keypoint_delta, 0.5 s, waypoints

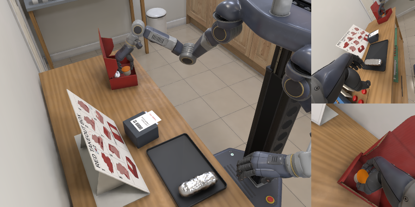R -211 831 1192, 9 100 2, -96 9 -28, 39, tips 15 20 124, 21 74 126, 3 73 125, -13 67 122, -28 69 109. L 252 724 452, -18 98 9, 88 20 -44, 50, tips 15 -15 125, 21 -79 125, 4 -80 125, -12 -80 122, -27 -82 109. Base. Camera 916, -4 67 74, 100 6 0

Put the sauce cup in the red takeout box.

R494549489497498496524499508t501513498i500492498m501495499r500500500l500500500 L499500500505501498497499502t500500500i501500501m500501500r500500500l500499500 B500500500
